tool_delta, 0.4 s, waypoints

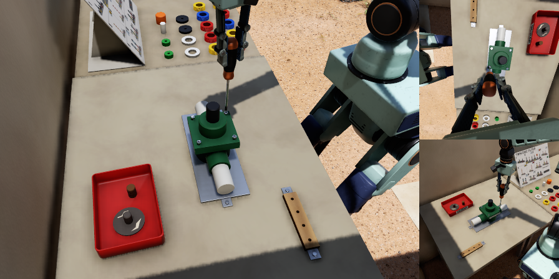R 49 444 661, 0 100 0, -85 0 -53, 30. Base. Camera 717, 0 74 67, 100 -1 0

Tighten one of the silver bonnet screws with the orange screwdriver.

R497500499500501420470 B500500500
